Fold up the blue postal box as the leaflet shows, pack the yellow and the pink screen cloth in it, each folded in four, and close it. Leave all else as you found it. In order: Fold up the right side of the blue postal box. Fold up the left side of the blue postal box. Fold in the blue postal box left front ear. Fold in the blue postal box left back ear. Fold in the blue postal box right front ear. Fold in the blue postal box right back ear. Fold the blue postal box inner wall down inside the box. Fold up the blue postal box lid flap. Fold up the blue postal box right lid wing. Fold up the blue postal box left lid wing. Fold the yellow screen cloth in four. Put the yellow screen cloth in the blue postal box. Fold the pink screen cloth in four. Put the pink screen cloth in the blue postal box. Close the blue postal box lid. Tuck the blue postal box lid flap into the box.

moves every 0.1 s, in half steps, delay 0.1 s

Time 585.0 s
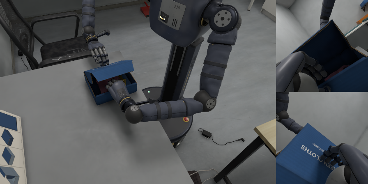C550 R470688449531568434529427438073t515503624i521591625m504591625r487592621l472593608e446626557 L487692410470575559534567434020t515471624i521436625m504436625r488435622l472434610e582674382

hold
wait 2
L500500500t500498500i500499500m500499500r500499500l500499500
L502500496t500508500i500490500m500491500r500491500l500490500
L504500491t500519499i500482500m500484500r500483500l500485500
L508500481t500523499i500483500m500484500r500485500l500485500
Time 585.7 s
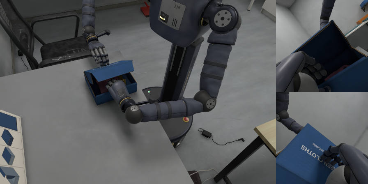C550 R470688449531568434529427438074t515503624i521591625m504593625r487592621l472593608e446626557 L487692410470574560534567434038t515479625i521426626m504427625r488426622l472424610e582674382

Rm500499500 L511500474502502501500t500513500m500489500r500489500l501491500
R501502498502500501500m500498500 L515500469t500504500l500494499
R501502498504500502500 L516500466502502501500t500499500
R502502496506500502500m500497500 L517496464
R502502496507500503500i500500501 L517492464502500501500
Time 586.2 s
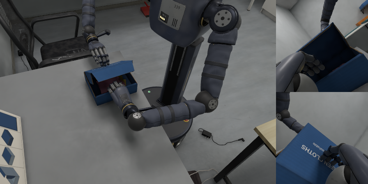C550 R470688448530570435530429437074t515503624i521591625m504593625r487592621l472593608e446626557 L492691400470573561532568434060t515491624i521416625m504416625r488415622l472413609e584672380

R502502496509500504500m500496501 L516486466
R502504496511500505500 L514482471502500501500
R502504496511500505500 L509476482502500501500
R502502496509500504500 L503472493502500501500e505488489
R502502496509500506500m500497500 L500466500502500501500
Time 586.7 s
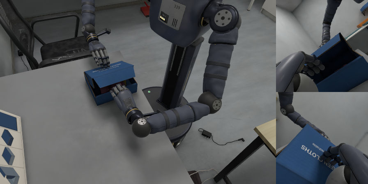C550 R471688448528576441532435431073t515503624i521591626m504591626r487592621l472593608e446624556 L494685395469572562532569436060t515491624i521416625m504416625r488415622l472413609e585670377

R502504496509500506500 L499462502502500501500
R502504496507500503500 L499460502
R501502498507500503500 L497462503502500501500
R501502498506500502500m500497499 L494464509
R501502498504500502500 L492466514
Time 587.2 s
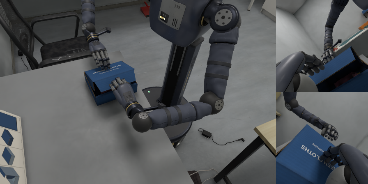C550 R471689447525581446534441427073t515503624i521591626m504590625r487592621l472593608e445623556 L494675396469571563532570436060t515491624i521416625m504416625r488415622l472413609e585668375

L489470521
L487472527
L486478529
Rm500499500 L486482529
Rm499499501 L488486530
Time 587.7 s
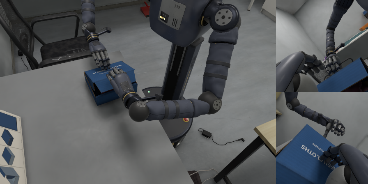C550 R471689447525581447534441427072t515503624i521591626m504590625r487592621l472593608e445623556 L490668403469571563532570436060t515491624i521416625m504416625r488415622l472413609e583668375

L488490530e493500501
Rm500500501 L488494530
L489496528
L491498522
L495498513
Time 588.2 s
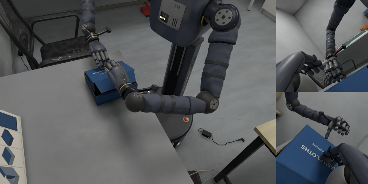C550 R471689447525581447534441427072t515503624i521591626m504590626r487592621l472593608e445623556 L487666411469571563532570436060t515491624i521416625m504416625r488415622l472413609e581668376

Rm500501500 L498500506
hold
hold
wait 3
L500502500
L499504502
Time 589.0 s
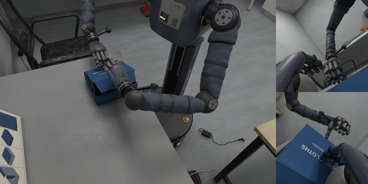C550 R471689447525581447534441427073t515503624i521591626m504591626r487592621l472593608e445623556 L487666412469571563532571437060t515491624i521416625m504416625r488415622l472413609e581669377

L498506504
Rm500500499 L498506504
L499508502
L499510502
L498510504
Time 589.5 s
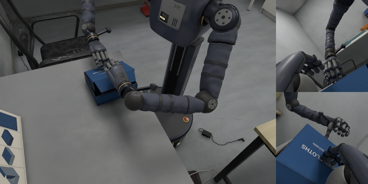C550 R471689447525581447534441427073t515503624i521591626m504591625r487592621l472593608e445623555 L486668412469571563532571437060t515491624i521416625m504416625r488415622l472413609e581669378

Rm500500501 L498510504
L498508504
L498508504
L498510504
L498510504t500499501
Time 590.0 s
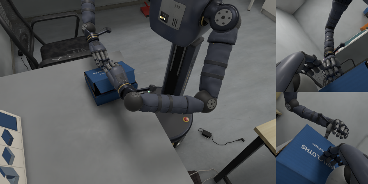C550 R471689447525581447534442427073t515503624i521591626m504591625r487592621l472593608e445623555 L486671413469571563532570436060t515491624i521416625m504416625r488415622l472413609e581670379

R500500500502500501500 L498510504
L498510506
L497508507
L497508507
L497508507
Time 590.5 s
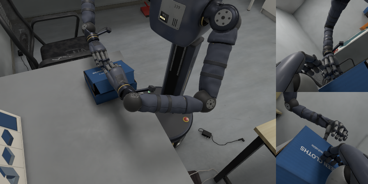C550 R471689447525582448535442426073t515503624i521591626m504591625r487592621l472593608e445623555 L485673415469571563532570436060t515491625i521416625m504416625r488415622l472413609e580671380

L497506507
L497506507t500499499
L497506507
L497508507
R501502498502500501500 L495508507
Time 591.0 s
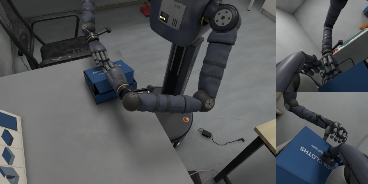C550 R471689447525582448535443426074t515502624i521591626m504591625r487592621l472593608e445623555 L484675417469571563532570436060t515491624i521416625m504416625r488415622l472413609e580672381

L494508509
L497506507
L497506507
Rt500502501 L497506507
hold
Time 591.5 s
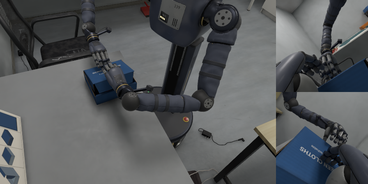C550 R471690447524582449535443425075t515501624i521591626m504591625r487592621l472593608e445623555 L484677418469571563532570436061t515492624i521416625m504416625r488415622l472413609e579673382

L498504504t500497501
Rt501504501m500499500r500495500l501496501
Rt501508500i500498500m500498500
Rl500497501 Lt500497500
hold
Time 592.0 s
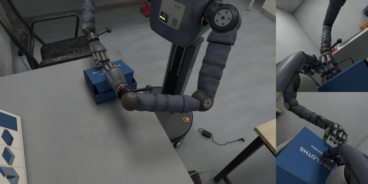C550 R471690447524582449535443425072t515502624i521589626m504590625r487587621l472589609e445622555 L483677418469571563532570436060t515491625i521416625m504416625r488415622l472413609e579673382

hold
L498500504
R503500497500500500500 Lt500496500
Rt500505501i500501500 L498500506
R502500496502500501500t500503501m501500500 L498500506
Rt500502500i500502500 L498502506
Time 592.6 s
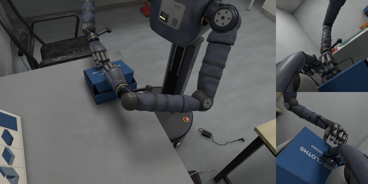C550 R471690447524583449535444425073t515502625i521589626m504590625r487587621l472589609e445622555 L483677419469571563532570436061t515492625i521416625m504416625r488415622l472413609e579673382

R502502496502500501500t500505500i500501500 L498504504
R503502497504500502500t500508500i500499500m500499500 L499506502
Ri500498500 L501506503t500495500
R503502497504498502500t500508500i500497500m500498500r500499500l500499500 L501504503
Rt500507500 L499504502
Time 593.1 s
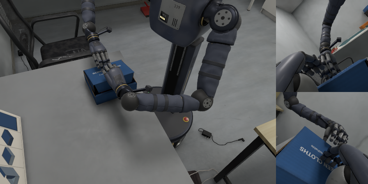C550 R471690447523584451535446424072t515502624i521589626m504590625r487587621l472589609e444622555 L483679419469571563532570436061t515492624i521416625m504416625r488415622l472413609e579673383

R502502496502500501500t500505500i500500499m500498500l500499500 L499506502
R502502496502500501500t500504501i500501500 Lt500494500
Rt500503500i500502500m500499500 L499502502
R501502498502500501500 L499502502
Rt500503500i500501500
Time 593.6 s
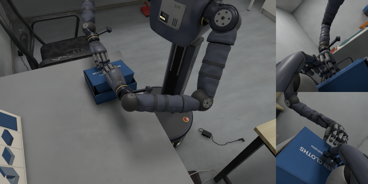C550 R471690447522585453536447423073t515501624i521589626m504589625r487586621l472587609e444621554 L483680419469571563532570436060t515491624i521416625m504416625r488415622l472413609e579674383

Rm500500501 Lt501495499
Rt500502501i500501500
L499502502
R502504496 L500504500
R502506496502500501500t500504500 L500504500t501495500
Rt500508500i500497500m500499500 L500506500t501495501
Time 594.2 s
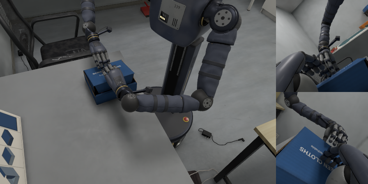C550 R471690447522585453536448423074t515501625i521590626m504589625r487586621l472587609e444622554 L483680418469571563532570436059t515491624i521416625m504416625r488415622l472413609e579674383

R501504498504500502500t500509500 L500506500
R502504496t500507500m500498500r500499500 L500506500
R503504497502500501500t500505500 L500506500
R503504497502500501500t500504500i500501500m500498500 L502506501
R502502496502498501500t500503501i500502500m500499500 L503504499
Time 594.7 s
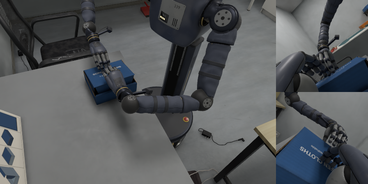C550 R471691447521587455536450421071t515503624i521588626m504590625r487585621l472587609e444621553 L483682418469571563532570436059t515490624i521416625m504416625r488415622l472413609e579674383

R502502496502498501500t501502501 L501502498t501496500
R502502496502500501500 L500502500
Rt500502500i500501500 Lt501497500
Rt500503500
Rt500505500i500499500m500499500 Lt501497500
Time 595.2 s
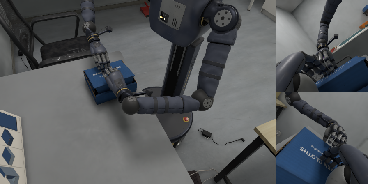C550 R471691446521587456537451421073t515502624i521590626m504590625r487585621l472587609e443621553 L484683418469571563532570436059t515490624i521416625m504416625r488415622l472413609e580674383

Rt500504500 Lt501498500i500503500m500502500r500502500l500504500
Rt500503500i500500499 L502498494t500499500i500511500m500511500r500511500l500512500
Rt500502500i500501500 L506496490t500496500i500501500m500501500r500506500l500505500
L507496488496500498500t500492500i499500500m500498500
L508498490491500496500e508486481
R500502500 L507500492486500492500t500491499i500504499m500502499r500503500l500503500
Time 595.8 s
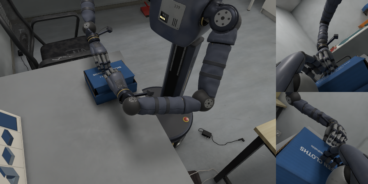C550 R471691446521587456537451421072t515503624i521590625m504590625r487585621l472587609e443621553 L485682415470574561533568434050t515484624i521421625m504418625r487421622l472420609e581673381

Ri500499500r500499500l500499500 L509500495482500491500t500492499i500505500m500504500r500504500l500504500
L506500496482500491500t501492499i500506500m500505500r500505500l500504500
L504502495482500491500t500500501m500504500l500503500
L504504495484500491500m500505500
L503506493485500494500t500501500m499500500
